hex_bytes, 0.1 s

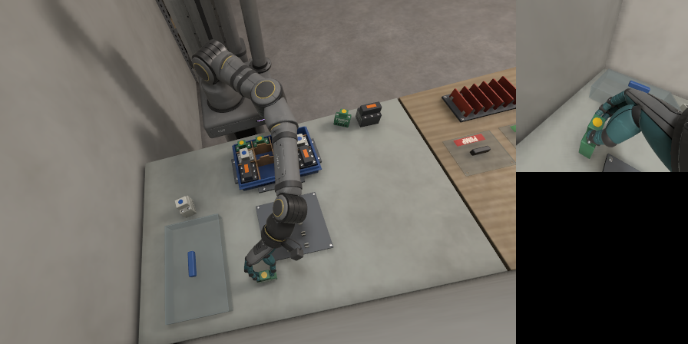R -103 705 67, 9 87 -49, -98 0 -19, 26, tips 13 20 105, 18 58 106, 4 58 105. Base. Camera 773, -15 87 46, 99 17 0

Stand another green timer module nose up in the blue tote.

800800800800800800DF98017ED7FC80181C7F8800800800800800800
